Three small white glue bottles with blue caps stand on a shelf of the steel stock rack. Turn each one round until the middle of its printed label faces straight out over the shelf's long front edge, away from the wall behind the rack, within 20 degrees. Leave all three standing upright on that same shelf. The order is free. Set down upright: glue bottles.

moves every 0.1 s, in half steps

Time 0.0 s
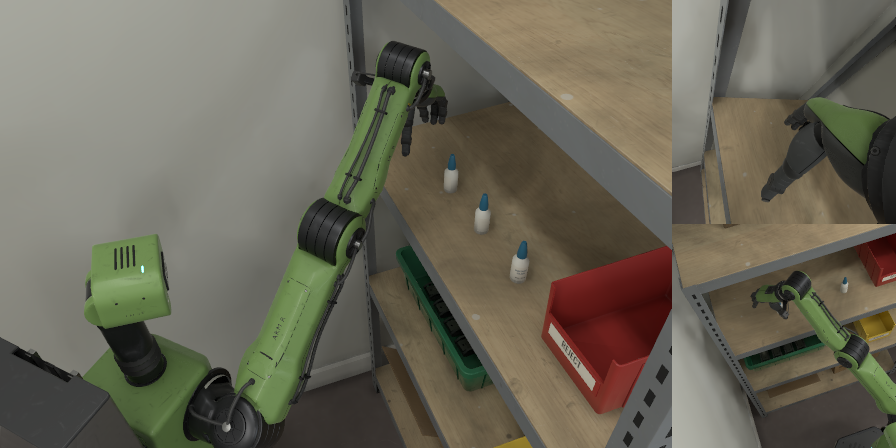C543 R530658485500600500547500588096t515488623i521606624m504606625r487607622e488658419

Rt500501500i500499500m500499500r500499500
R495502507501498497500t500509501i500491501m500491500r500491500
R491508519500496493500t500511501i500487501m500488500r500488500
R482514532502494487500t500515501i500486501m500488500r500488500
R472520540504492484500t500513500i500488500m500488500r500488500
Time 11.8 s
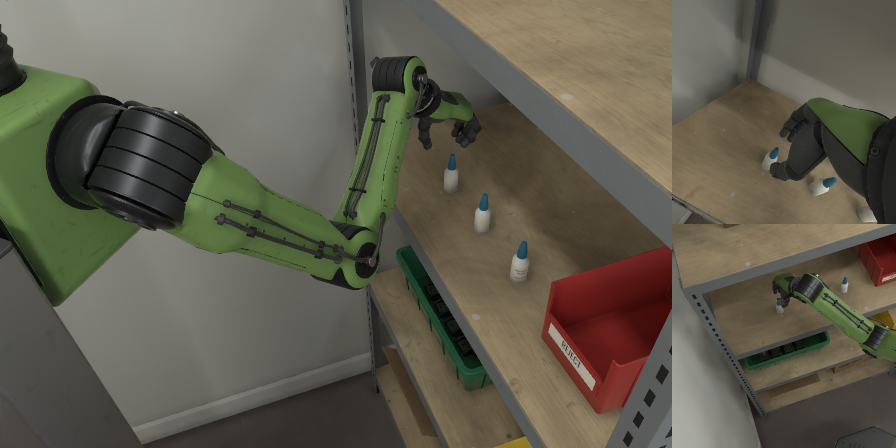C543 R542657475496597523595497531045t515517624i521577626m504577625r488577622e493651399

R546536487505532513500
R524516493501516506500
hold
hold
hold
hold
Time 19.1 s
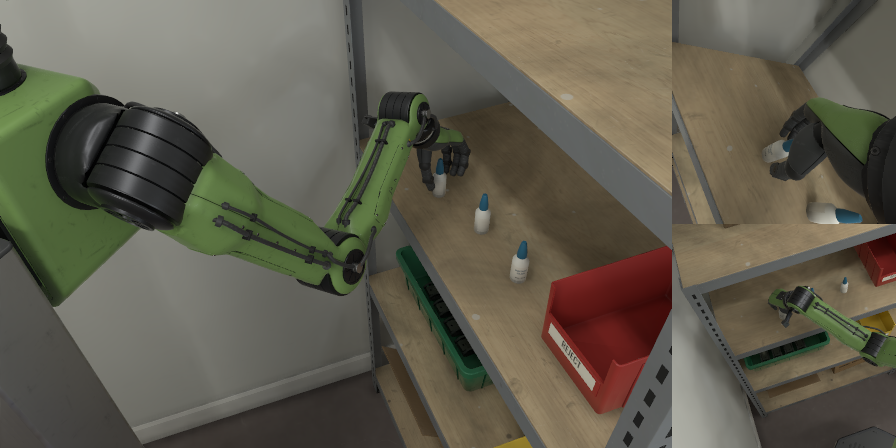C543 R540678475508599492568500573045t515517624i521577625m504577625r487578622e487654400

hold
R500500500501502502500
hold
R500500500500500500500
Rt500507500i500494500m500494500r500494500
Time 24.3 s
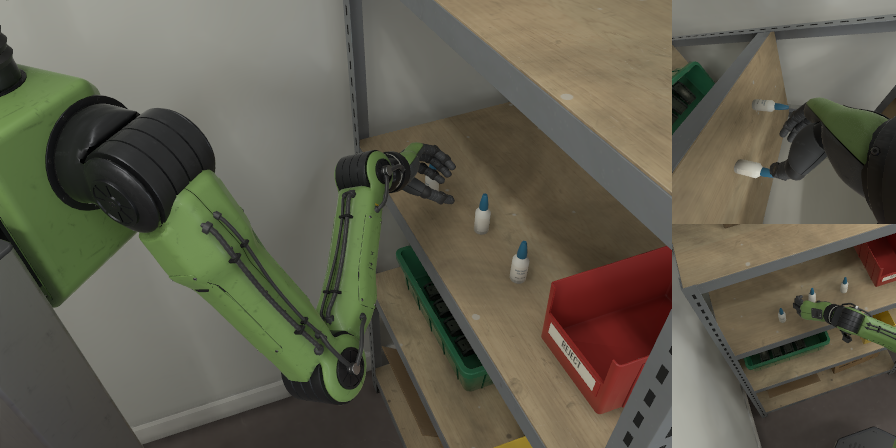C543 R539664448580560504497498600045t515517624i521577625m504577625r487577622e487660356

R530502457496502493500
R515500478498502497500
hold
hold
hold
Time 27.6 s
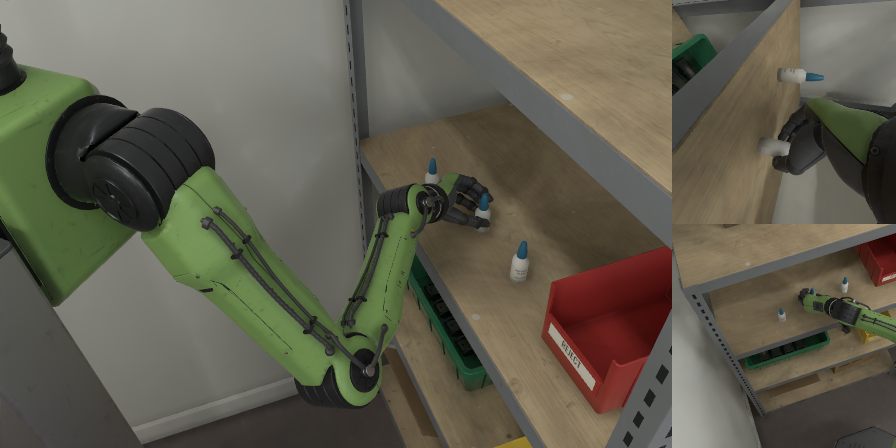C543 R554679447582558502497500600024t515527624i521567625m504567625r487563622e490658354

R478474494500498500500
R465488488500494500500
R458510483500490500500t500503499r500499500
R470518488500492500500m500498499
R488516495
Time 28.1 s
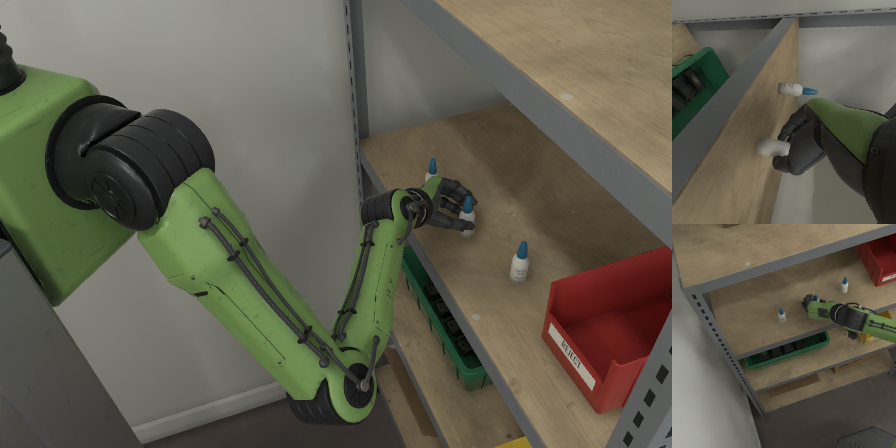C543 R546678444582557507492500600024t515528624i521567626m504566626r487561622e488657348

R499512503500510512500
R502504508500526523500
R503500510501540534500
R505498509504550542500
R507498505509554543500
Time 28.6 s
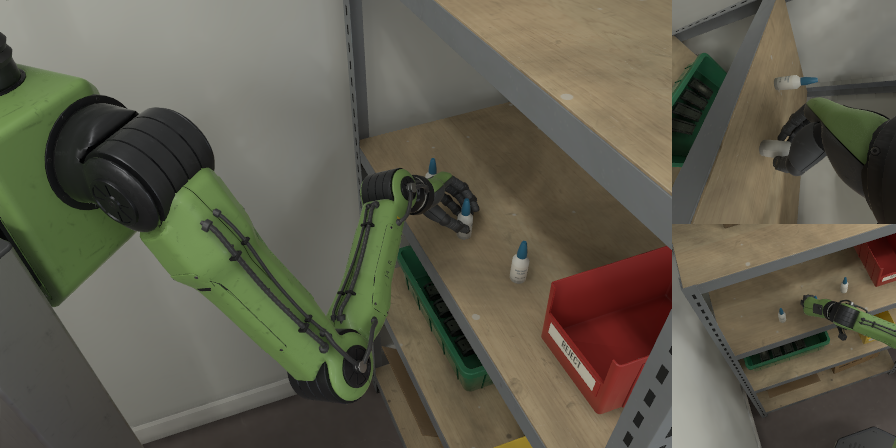C543 R546680445565575488519500598023t514528624i521566625m504565625r487561622e488660360

R509498504513558541500
R508498502517558537500
R508498502520560534500
R509498499523560531500
R508498498524562525500
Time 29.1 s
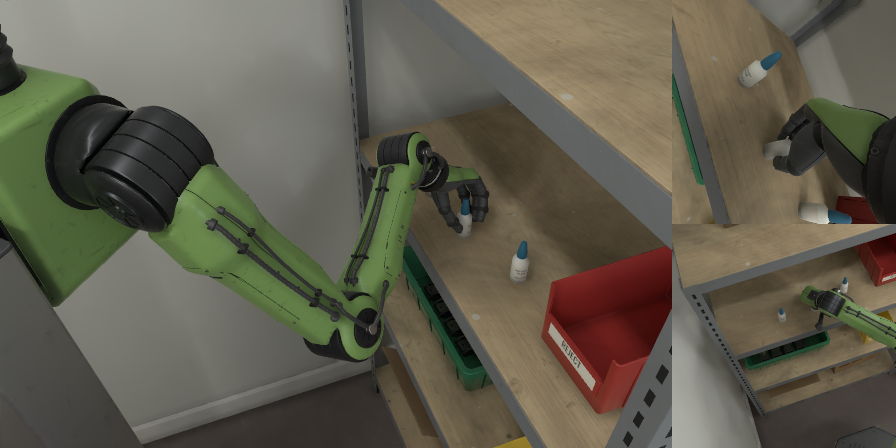C543 R546680445524594478568500573023t514528624i521567626m504565625r487561622e492658373

R509500495527562522500t502503500i499498499
R509500495530562519500
R506500494534562515500
R503502494537560511500
R502504492540558509500
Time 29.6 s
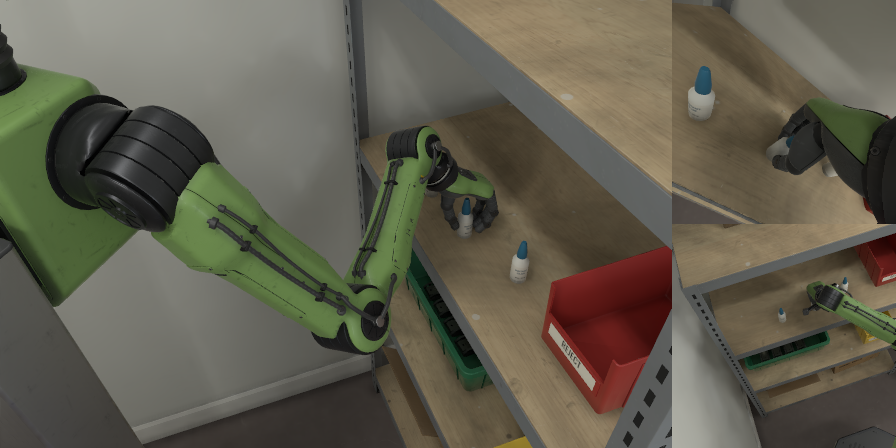C543 R547681445500600500597500524022t515528624i521567625m504564625r487561622e494656374

R500504493544554504500
R499504491551546500500
R498504489555538498500
R499504491545524497500
R500504496531510498500
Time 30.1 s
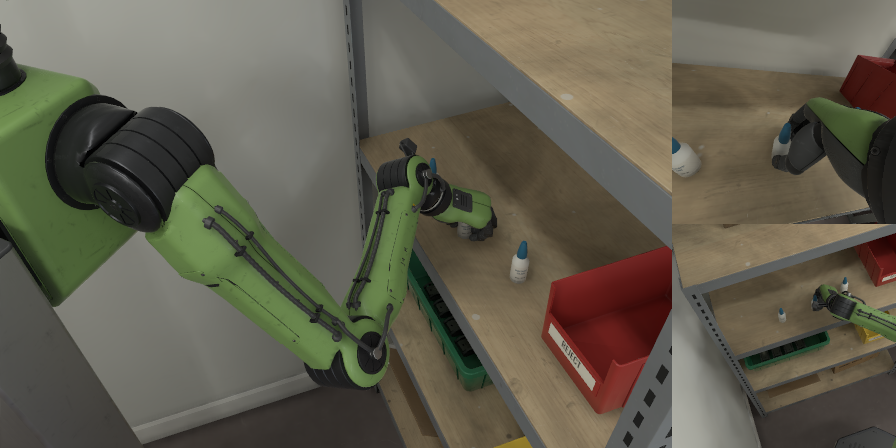C543 R547681444507590542599499486022t516528624i521567625m504564625r487561622e493657359

R499502498518504499500t499502500m500500501
hold
hold
hold
R500502500
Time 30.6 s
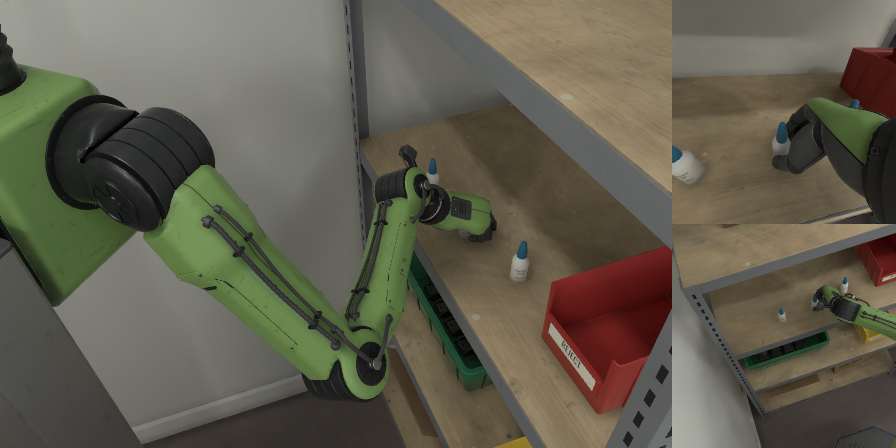C543 R547681444508587549599500484023t515528625i521567625m504565626r487561622e492656356

R501502502498500501500t500501500i500499500
R502500503489498502500t500499500i500501500m500501500r500501500
R501496506476494503500t500498500i500503500m500502500r500503500
R501494509458482504500t500496500i500504500m500504500r500504500
R502490511448468503500t500495500i500505500m500505500r500505500
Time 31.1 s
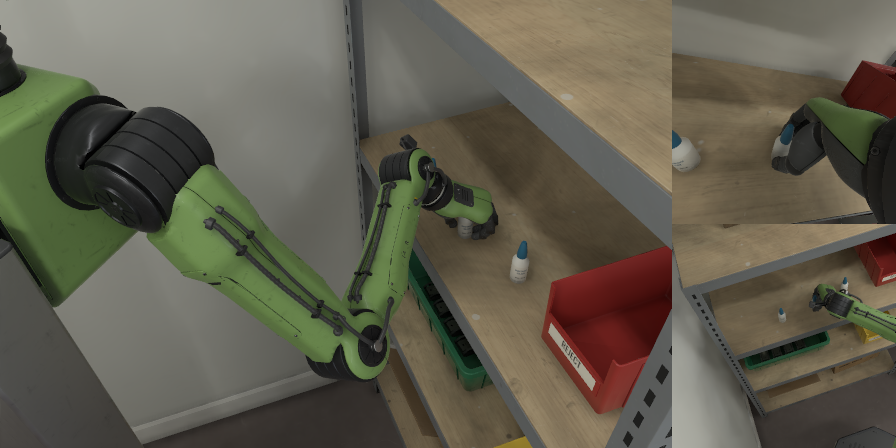C543 R547681445503596529600499493029t515525625i521570625m504568626r487564622e493657364

R502490511447456501500t500490500i500509501m500511500r500514500
R501492509451448496500i500506500r500511500
R497494506457442493500t500495500m500506500r500510499
R496496505461440488500
R494498506466436485500r500502500
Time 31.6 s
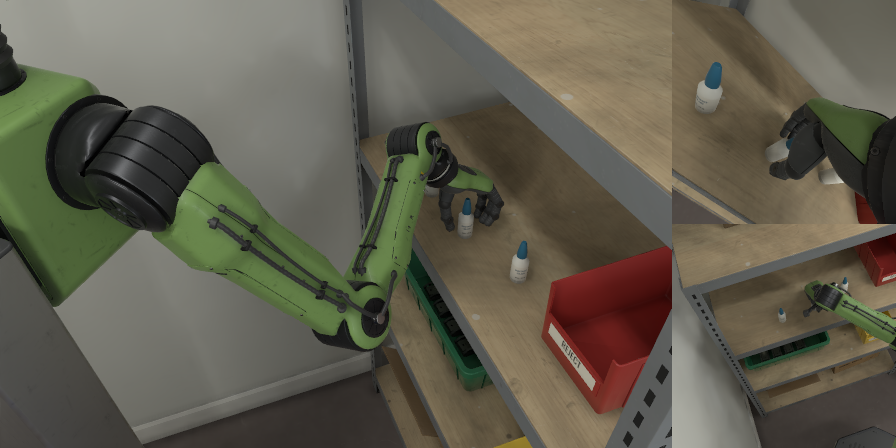C543 R547679445506599488590500544045t515517625i521576625m504577626r487577621e495656375

R494498506468436482500
R493498504471436478500
R492498502473436474500
R490502499476438470500
R490502499480440466500
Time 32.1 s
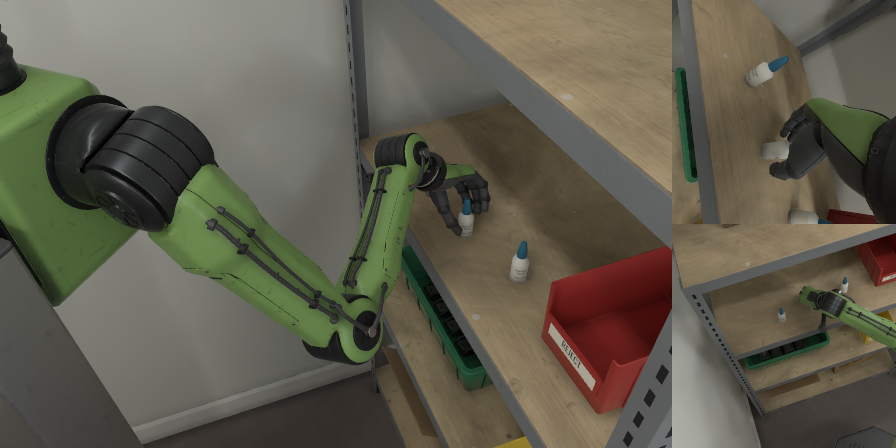C543 R546679445540589477550500587045t515517625i521576625m504577626r487578622e491658372

R491504496483440463500
R493506495486442460500
R493508495491444457500
R493508495494446455500
R494506494498458464500
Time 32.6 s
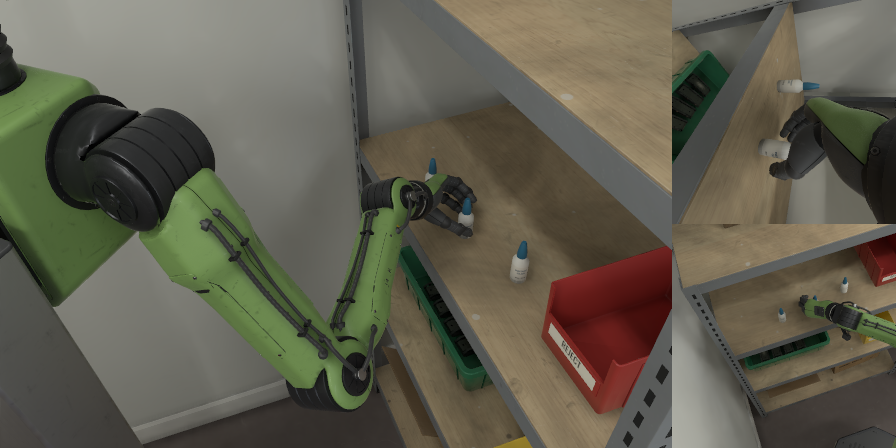C543 R546679445577563500500500600045t515517625i521577625m504577626r487578622e487659355

R495504496500472477500
R499502498500486488500
hold
hold
hold
Rt500505499i500496500m500495499r500495500
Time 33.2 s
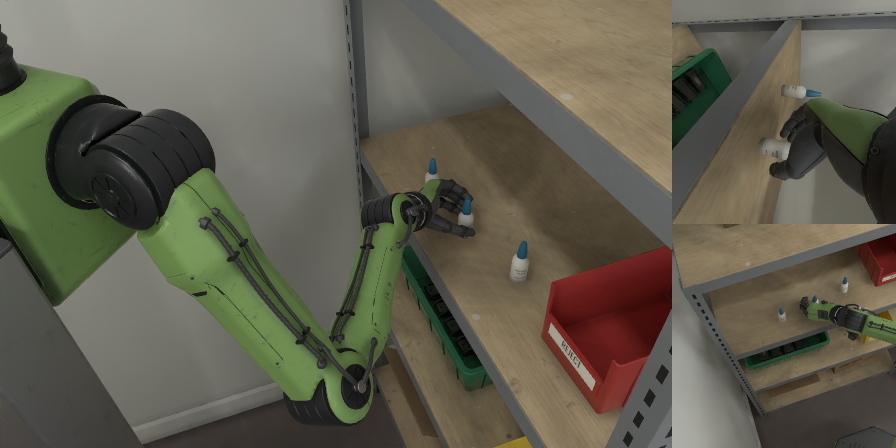C543 R546680445582557507491500600045t515517625i521577625m504577626r487578622e487658349

Rt500512499i500489500m500488499r500488500
Rt500504499i500499500m500498499r500494500
Rt500501500i500499500m500498500
Rt500502500i500496500m500496500r500497500
Rt500502500i500496500m500496500
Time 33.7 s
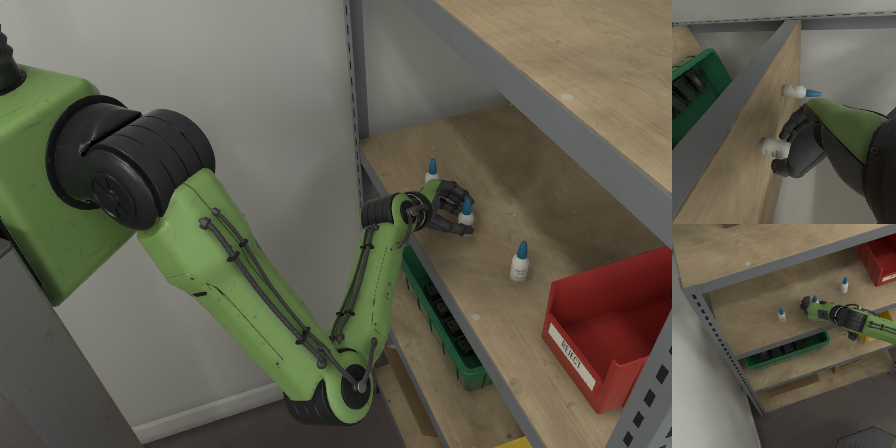C543 R546679445582557507491500600033t515523624i521571625m504570625r487570622e487658349

Rt500504500i500495500m500495500
Rt500504500i500497500
Rt500501500i500499500m501500500
Rt500501500i500499500m500499500r500495500
R498498501501502502500t500502500i500498500r500494500
R501498502499512510500
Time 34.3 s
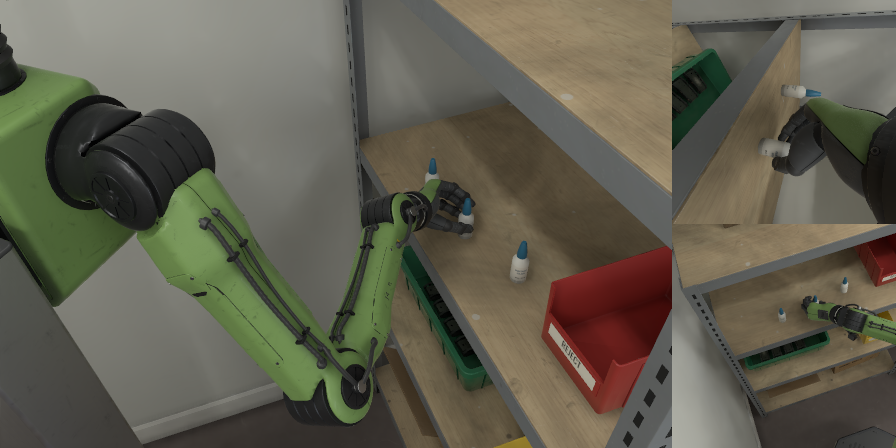C543 R546679445581558507491500600025t515526624i521566625m504566625r487562622e487658349

R502500503500524521500
R502500508502536531500t500503499i500498499m500498499r500499500
R504498507504546539500r500499500
R506496506507550540500m500498500
R507496505509552539500t501503500i500498500
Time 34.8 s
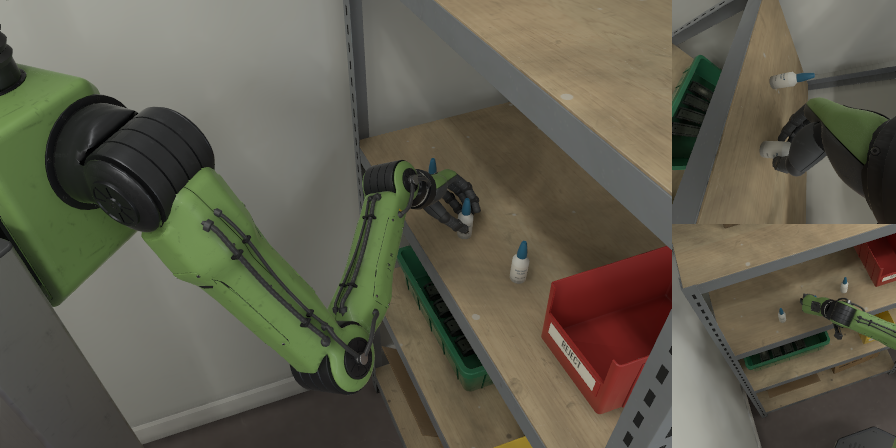C543 R546680445560579485526499597023t515527624i521565625m504565625r487560622e488660363

R508498502514554536500
R508498502518554534500
R507500500520556530500
R507500500522556526500
R508500498523556524500t501502500i500499500
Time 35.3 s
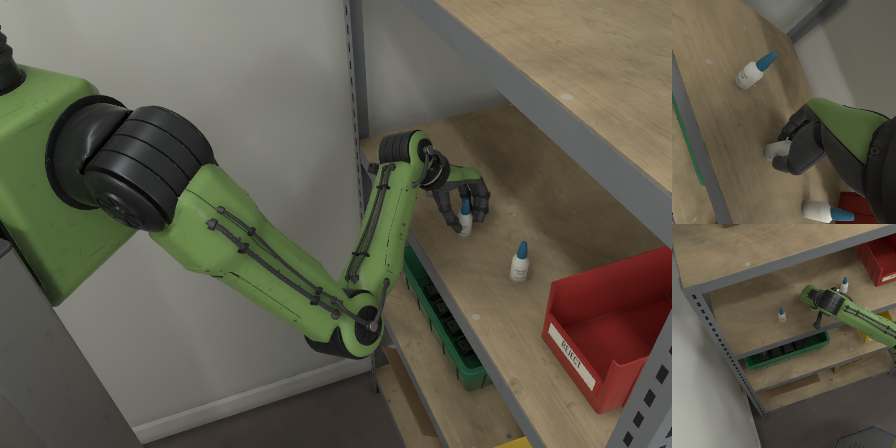C543 R546680446522595478571500571023t515527624i521565625m504564625r487559622e492658374

R507500496526556520500
R507500496528556516500t501501500
R506502494530556515500
R505502493532556511500m500501500
R503502494535554508500
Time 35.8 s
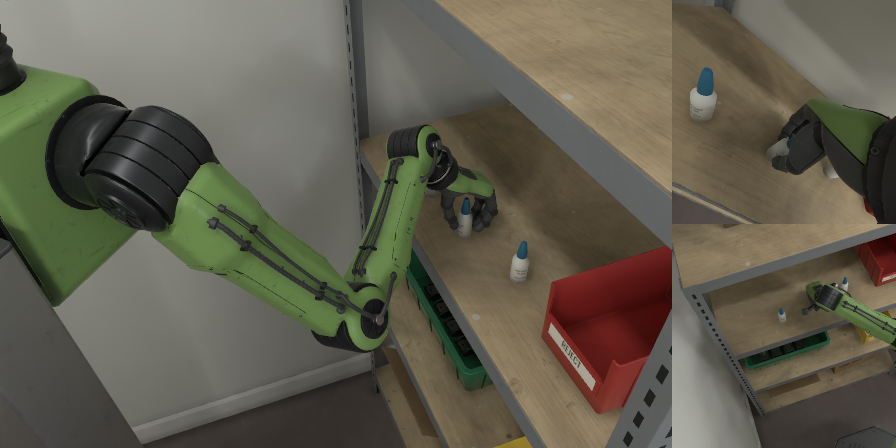C543 R547680445500600500597500525023t515527625i521565626m504564625r487559622e494656374

R501502495529540506500m501500500
R501500497520526502500m500499500
R501500497510512501500
hold
R500500500500500500500
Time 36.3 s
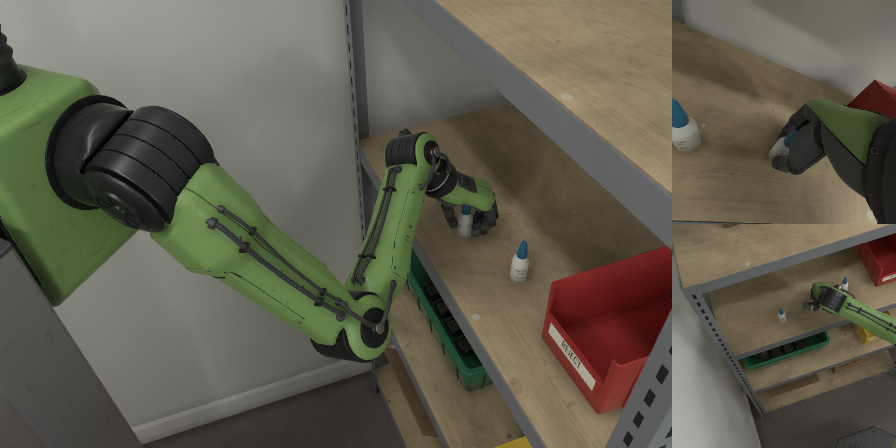C543 R547681445499599516600500503023t515527625i521565626m504564625r487559622e494657371

hold
Rt500501500i500499500
Rt500501500
R500502500500498500500t500499500i500501500m500501500r500501500
R500500500t500498500i500502500m500503500r500503500
R500496500500500500500t500496500i500504500m500504500r500504500
R500486500500502500500t500495500i500505500m500505500r500506500
R501476497500504500500t500491500i500510500m500510500r500516500
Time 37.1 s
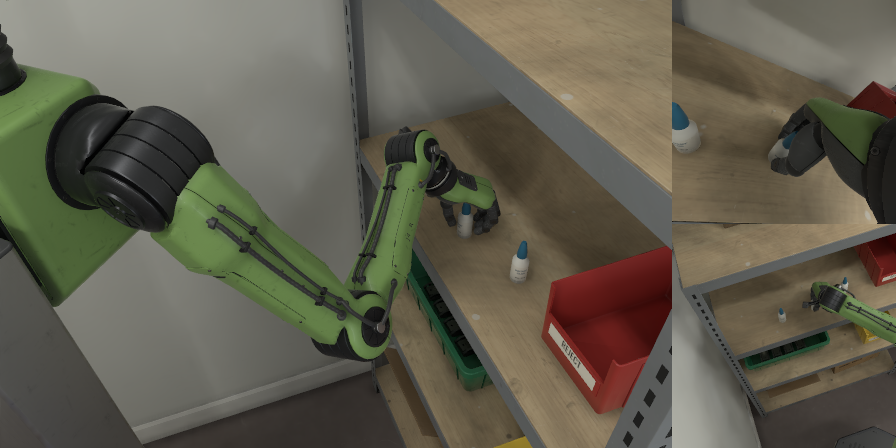C543 R547679445500599516600500503032t515522625i521570626m504569625r487565622e494656371

R500458484495506499500
R499442466486504496500t500495500
R498448441471490494500
R498464425459476489500
R503476433457464486500
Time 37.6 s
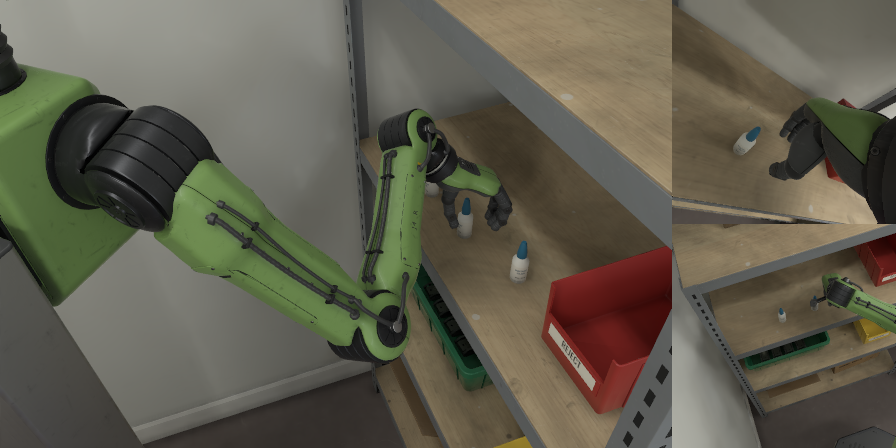C543 R547667431506600493599495513046t515516625i521577626m504577625r487578622e500652367

R511480456459456485500t500501500
R525478483463452485500
R534480499465450484500
R539490491460454487500
R537498476458460488500
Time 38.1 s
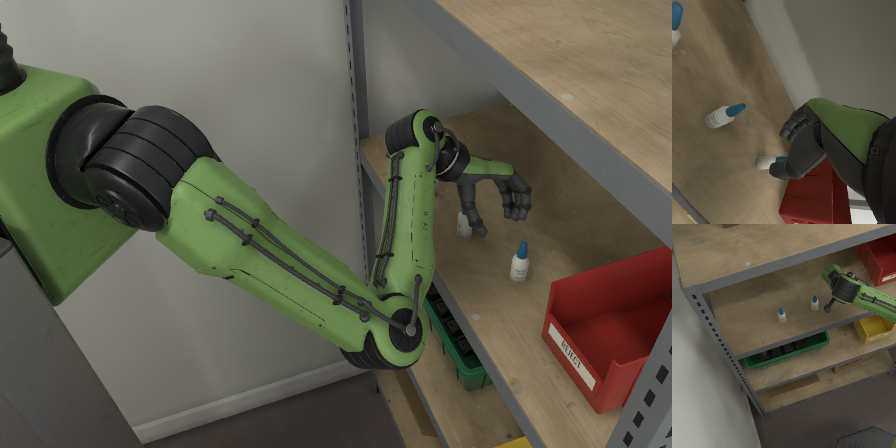C543 R556663424529589465583495556045t515517625i521577626m504577625r487578622e505648361

R528498477466468490500
R517496485479478492500
R508496493490488494500
hold
R499500503500500500500
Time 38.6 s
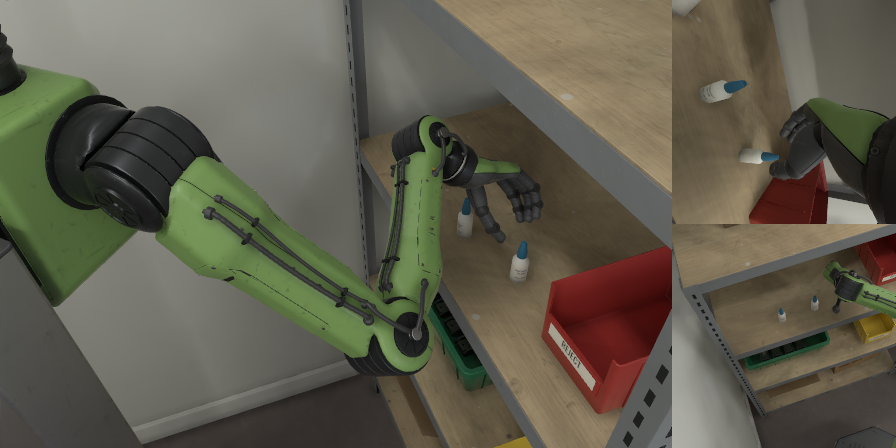C543 R560662421539582458574500568045t515517625i521577626m504577625r487578622e506646358

hold
hold
hold
R504522495500498500500
R508546490
R512558486500496500500
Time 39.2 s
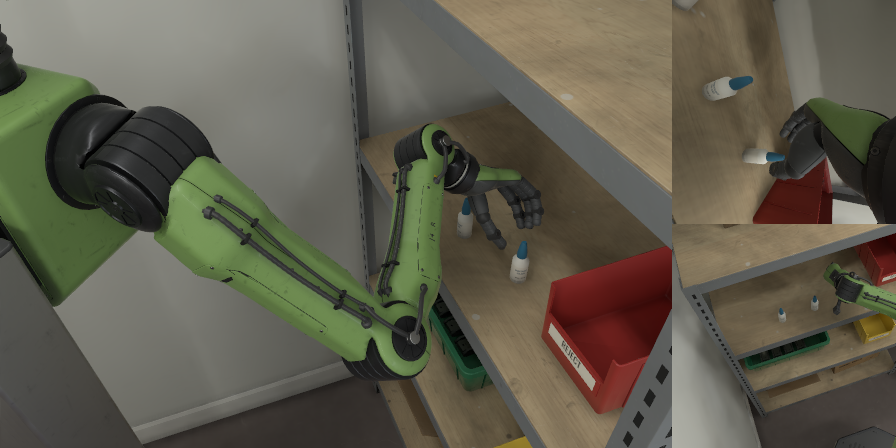C543 R561667420539582458573500568045t515517625i521577626m504577625r487578622e505647356

R514558485500494500500
R512550486
R508538490500496500500
R504524495
R502514496500498500500
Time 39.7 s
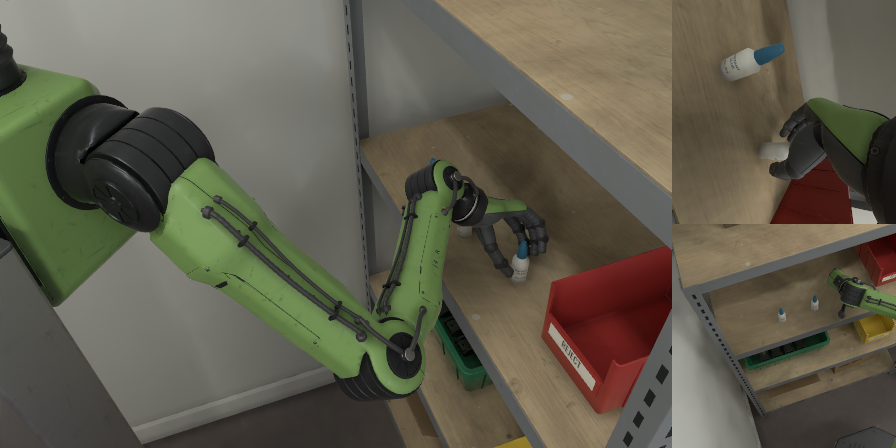C543 R564679417541582460570500571045t515517625i521577626m504577625r487578622e503647350

hold
R500502500
hold
hold
R500500500t500505500i500494500m500495500r500495500
R502500496500502500500t500512500i500488500m500488500r500488500
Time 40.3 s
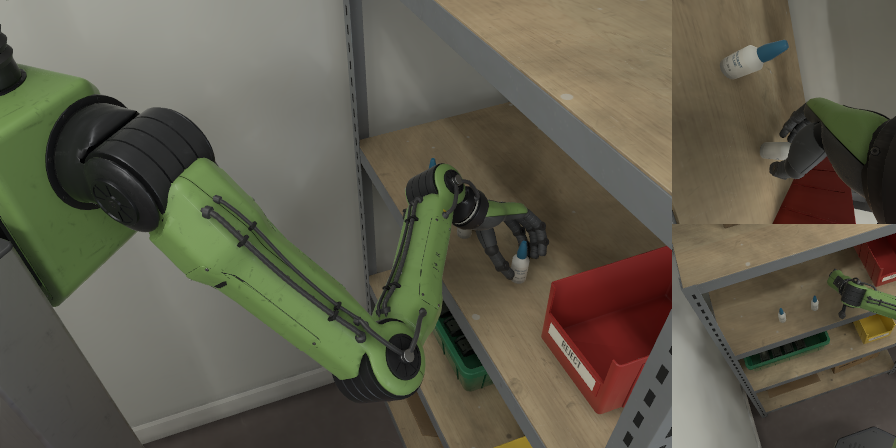C543 R564679417541582460570500571040t515519625i521574626m504574626r487575622e503647350

Rt500504499i500497499m500499499r500493500
Rt500503500i500496500m500498500
Rt500501500i500497500m500499500r500497500
Rt500504499i500495499m500496500
Rt500503500i500496500
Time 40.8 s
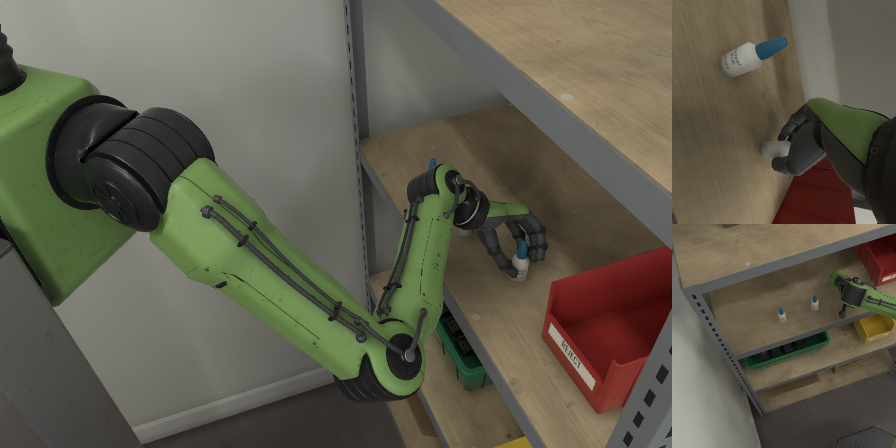C543 R565679416540582459571500571026t515526624i521566625m504568625r487566622e503647350

Rt500503499i500497499
Rr500496500
R498496501t500503499r500495500
R488484500500504500500i500498500
R477474497
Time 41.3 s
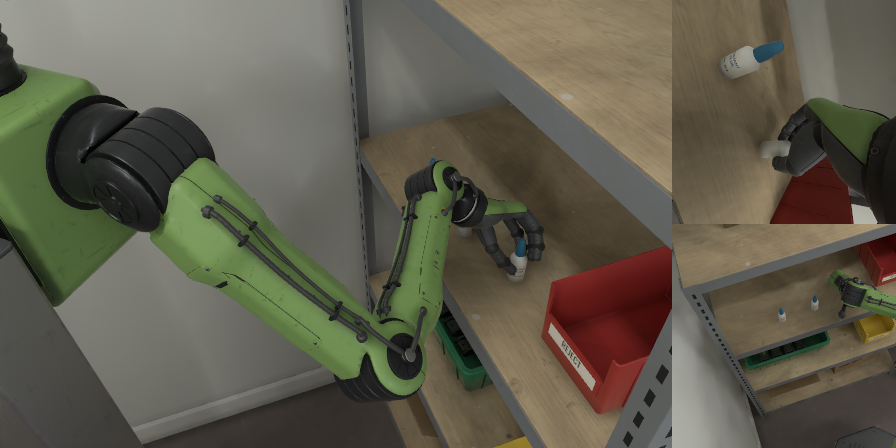C543 R563677416540582459572500570025t515527624i521566625m504568625r487561622e503647350

R461488493500496500500
R452508489500488500500t500502500
R466518490500488500500
R486518496
R499512503505508504500
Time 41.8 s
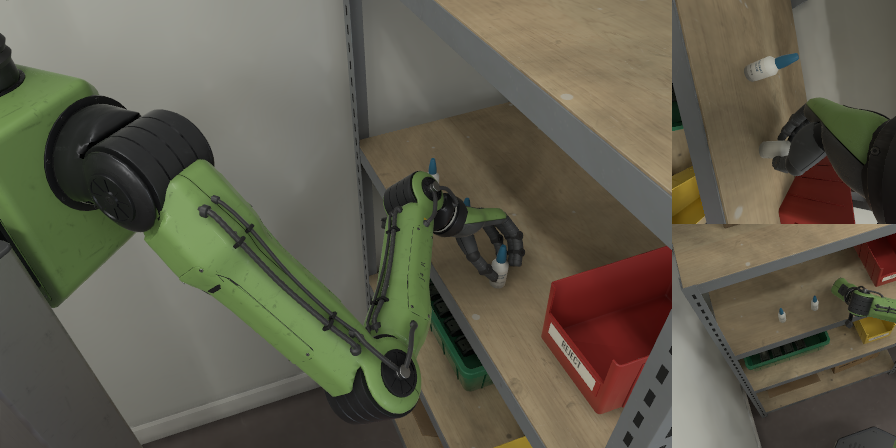C543 R555679414542582462567500574025t515527624i521566626m504568625r487561622e501646343

R505506504510526508500
R506502503514542512500
R505500501518554515500
R506498499521560513500
R508500498522560510500
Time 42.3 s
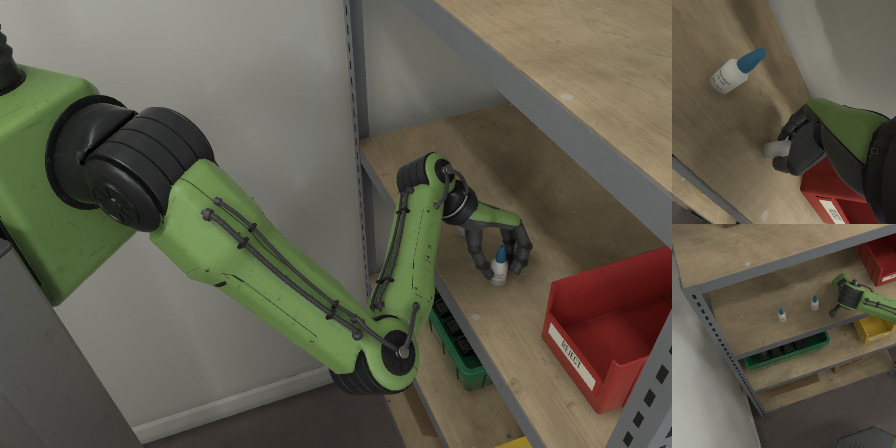C543 R556680415515592464593500537025t514527624i521566626m504568625r487561622e501649353

R507500496523560507500
R504500495524560505500t502503500i500497499
R504500495523560503500
R504500495522560498500
R503500494523560496500
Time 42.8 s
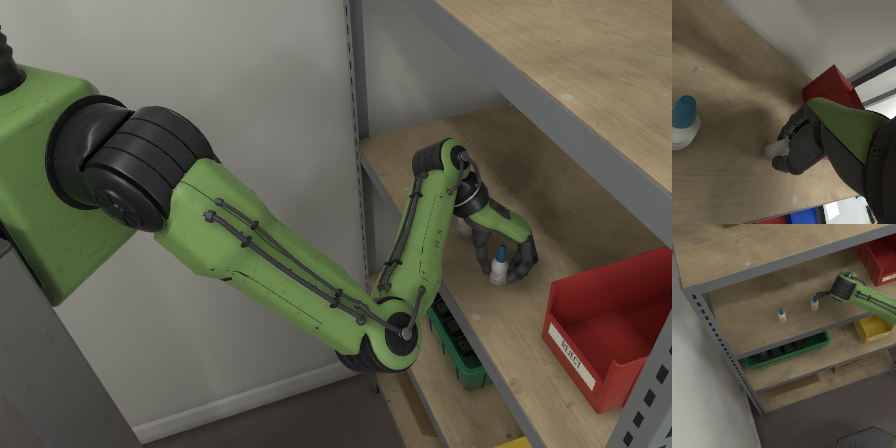C543 R556680415497598483598500482024t515527625i521565625m504568625r487561622e503649361

R503500494524558493500
R501500495526558489500
R499502494525554488500
R497502495521542488500
R497500495515526489500
